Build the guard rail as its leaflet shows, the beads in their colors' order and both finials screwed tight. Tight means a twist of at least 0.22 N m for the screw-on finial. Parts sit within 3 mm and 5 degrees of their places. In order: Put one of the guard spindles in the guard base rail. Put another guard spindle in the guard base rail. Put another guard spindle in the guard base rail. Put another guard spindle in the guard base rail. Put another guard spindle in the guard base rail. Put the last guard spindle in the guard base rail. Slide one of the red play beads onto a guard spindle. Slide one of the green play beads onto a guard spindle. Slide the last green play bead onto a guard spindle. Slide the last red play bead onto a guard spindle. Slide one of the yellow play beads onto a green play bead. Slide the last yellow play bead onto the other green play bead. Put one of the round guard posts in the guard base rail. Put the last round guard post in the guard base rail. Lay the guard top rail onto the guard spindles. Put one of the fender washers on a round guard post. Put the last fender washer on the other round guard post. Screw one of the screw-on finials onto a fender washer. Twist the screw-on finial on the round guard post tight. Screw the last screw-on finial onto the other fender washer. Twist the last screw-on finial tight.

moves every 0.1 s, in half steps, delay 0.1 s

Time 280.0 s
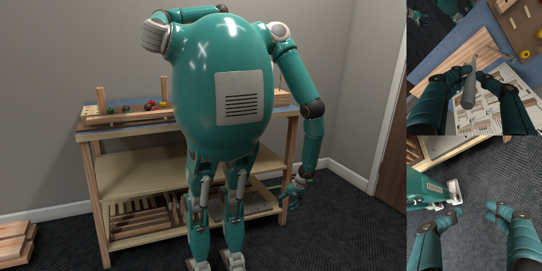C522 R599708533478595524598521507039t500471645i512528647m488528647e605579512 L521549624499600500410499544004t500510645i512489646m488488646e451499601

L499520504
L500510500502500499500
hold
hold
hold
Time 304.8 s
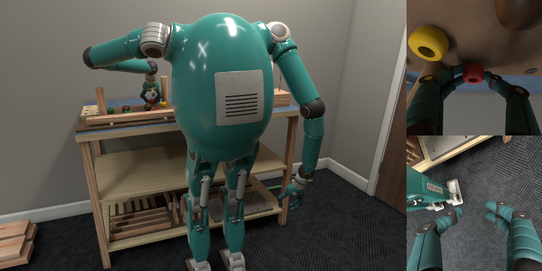C522 R599708533478595524598521507039t500471645i512528647m488528647e605579512 L425595638485584552404500472032t500524645i512475647m488477647e384531554

L501404502
L501386502
L500378500
L500382500t500492498i500506499m500506499
L500400500i500507498m500507498e498442501
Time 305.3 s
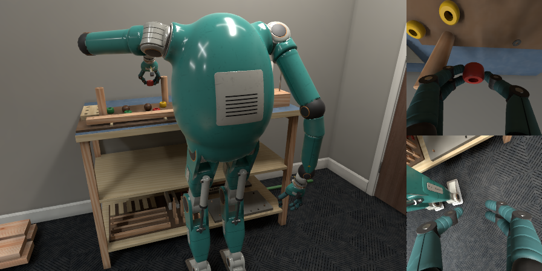C522 R599708533478595524598521507039t500471645i512528647m488528647e605579512 L425565638485584553404500472031t500524645i512475647m488477647e382515554

L500422500t500491497
L500452500t500494499i500505499m500505499
L501472502t500494498
hold
L498498501
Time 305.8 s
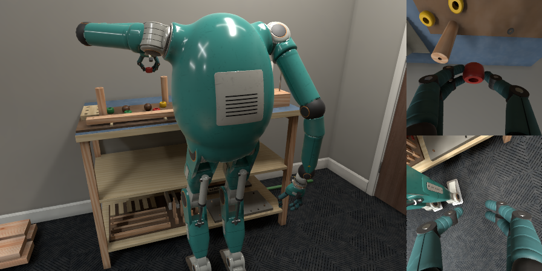C522 R599708533478595524598521507039t500471645i512528647m488528647e605579512 L425555638485584552404500472032t500524645i512475647m488477647e382508554

hold
hold
hold
B500496495
B500488487
B501480478
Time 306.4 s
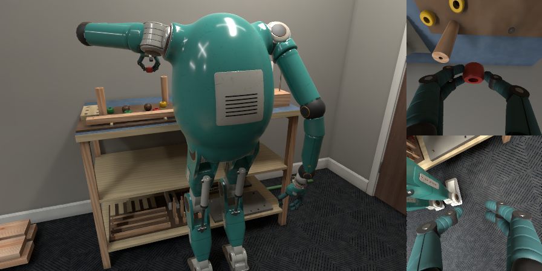C522 R601708532479595525598521505039t500471645i512528647m488528647e607579511 L428555640486584553403501474032t500524645i512475647m488477647e384508556

L507498502 B501474472
B501470468
B500469466
B500470467
B500475472
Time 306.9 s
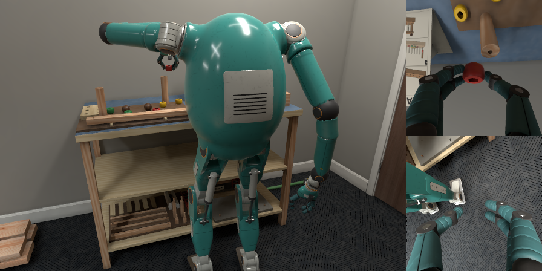C522 R617708526482595527597521492039t500471645i512528647m488528647e619579504 L459555656493584554401500487032t500524645i512475647m488477647e403508576

B501481479
B501489488
hold
hold
hold
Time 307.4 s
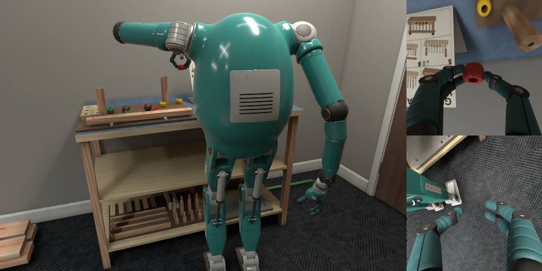C522 R620708525483595528597521489039t500471645i512528647m488528647e622579502 L467555659494584554401500490032t500524645i512475647m488477647e410508583

hold
hold
hold
hold
L514496498
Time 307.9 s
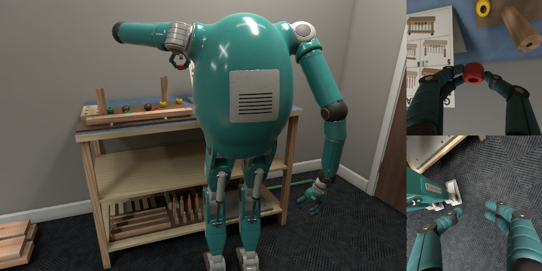C522 R620708525483595528597521489039t500471645i512528647m488528647e622579502 L466555659495584554401500490032t500524645i512475647m488477647e410508583

L534492495
L564488492500498500500
L588484488
L608478485500498500500
L620474483500496500500
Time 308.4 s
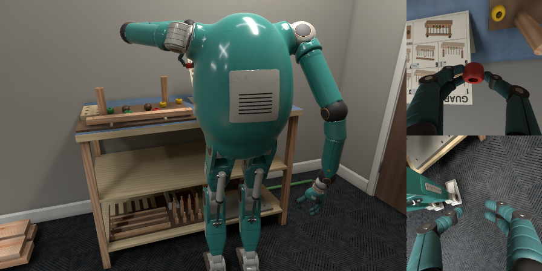C522 R620708525483595528597521489039t500471645i512528647m488528647e622579502 L485551656494584554401500488032t500524645i512475647m488477647e420509595

L625474482
L627474481500498500500
L625476482500498500500
L625476482500498500500e619468552
L625476482500498500500e621446537
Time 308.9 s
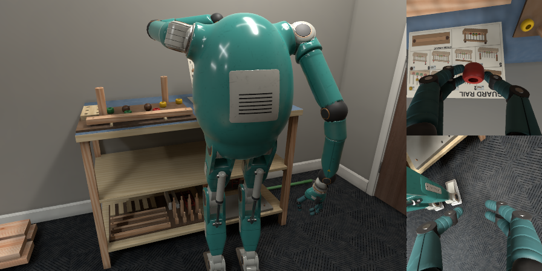C522 R620708525483595527597521489039t500471645i512528647m488528647e622579502 L519545651492584554401500486032t500524645i512475647m488477647e450504614

L625474482e624450526
L627474480e625446511
L625478480499498498500e624452501
L625476482i500506499m500506498e628466492
L625482482500498500500t500494499i500505499e628484485
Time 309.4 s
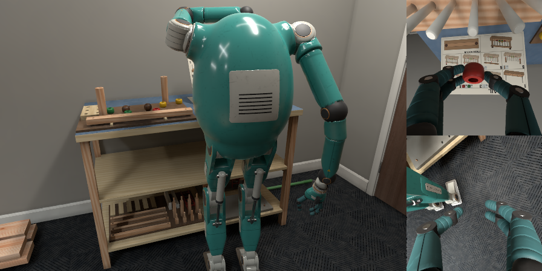C522 R620708525483595528597521489039t500471645i512528647m488528647e622579502 L553538646491584554401500483032t500524645i512475647m488477647e484491616

L620482483500498500500i500506499e622488475
L609488484502498499500t500493498m500506498e612492469
L586494488501496498500t500491497i500507498m500506498
L560504491m500507498
L530508496t500492498i500506499m500506499
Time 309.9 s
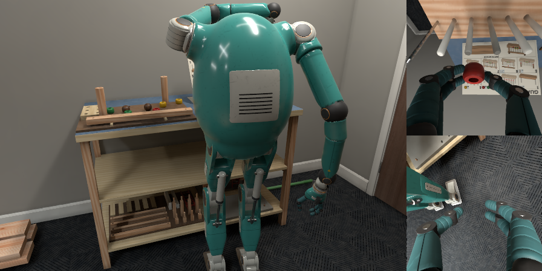C522 R620708524483595528597521489039t500471645i512528647m488528647e622579502 L579536642489584553402500480031t500524645i512476647m488477646e511490609

L508514500502500499500t500494499i500505499m500505499
L499512502
L500506500
hold
hold
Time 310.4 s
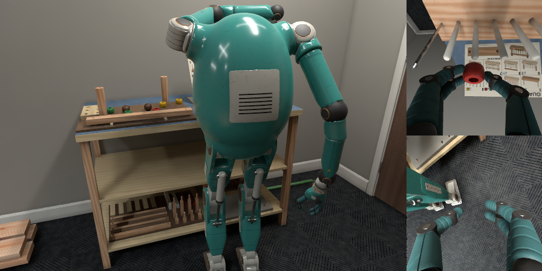C522 R620708525483595528597521489039t500471645i512528647m488528647e622579502 L581538642489584554402500480032t500525646i512475647m488477647e512491608

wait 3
L498504501498500499500
L498512501496500499500
L499520502492500500500
L499528502492500500500
L498530501
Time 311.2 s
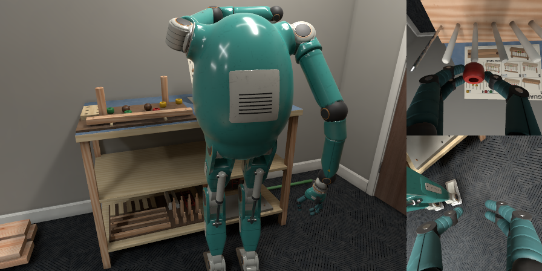C522 R620708525483595528597521489039t500471645i512528647m488528647e622579502 L580542642490586549402500480032t500525646i512475647m488477647e512494609

L500532500498500499500
L500536500
L500544500
L499558498
L502572499
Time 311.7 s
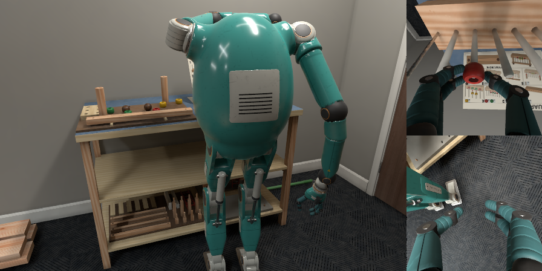C522 R620708525483595528597521489039t500471645i512528647m488528647e622579502 L580552642490587548402500480032t500525646i512475647m488477647e511501611

L502580499
L500584500e504540501
L500588500e506540498
L500584500
L499572498t500493498
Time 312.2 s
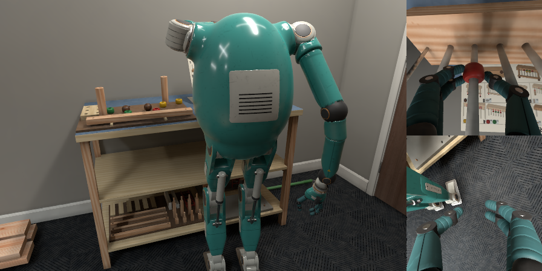C522 R620708525483595528597521489039t500471645i512528647m488528647e622579502 L580577642490587549402500480032t500525646i512475647m488477647e513513611

L500554500
L500534500
L502520499m500505499
L500508500
L500504500
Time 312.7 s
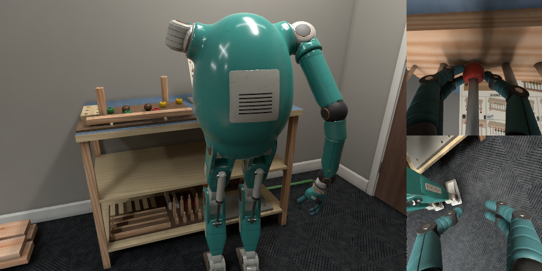C522 R620708525483595528597521489039t500471645i512528647m488528647e622579502 L580586642490587549402500480032t500525646i512475647m488477647e514518610

hold
hold
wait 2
L498502501
Lt500495499i500504499m500504499
Lt500498500i500501500m500501500
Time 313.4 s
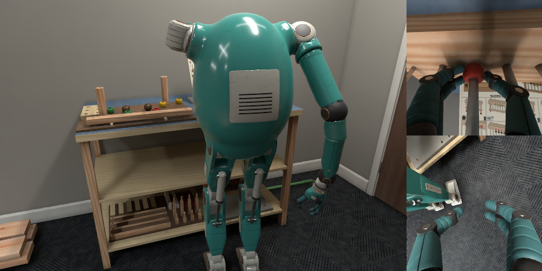C522 R620708525483595528597521489039t500471645i512528647m488528647e622579502 L580586642490587548402500480032t500525646i512475647m488477647e513518610

Lt500501500i500499500m500499500
Lt500502500i500498500m500498500
Lt500503500i500497500m500496500
Lt500504500i500496500m500496500
Li500497500
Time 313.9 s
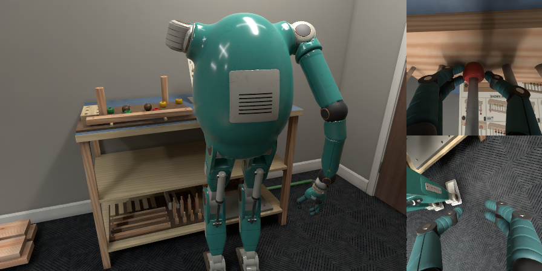C522 R620708525483595528597521489039t500471645i512528647m488528647e622579502 L580586642490587548402500480040t500529646i512472647m488473647e513518610

Li500499500
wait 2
L499498498
L500486492
L501476487
L502482491
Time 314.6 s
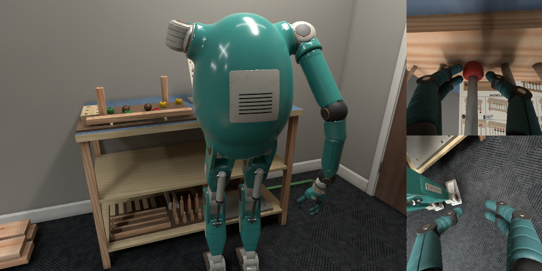C522 R620708525483595528597521489039t500471645i512528647m488528647e622579502 L580583641490587549402500480042t500530646i512471647m488472647e513517610

L501494496
hold
hold
L505464480500498500500t500503500i500497500m500496500
L510426460500496500500t500505500i500495500m500494500
L513398455502486501500e522442488
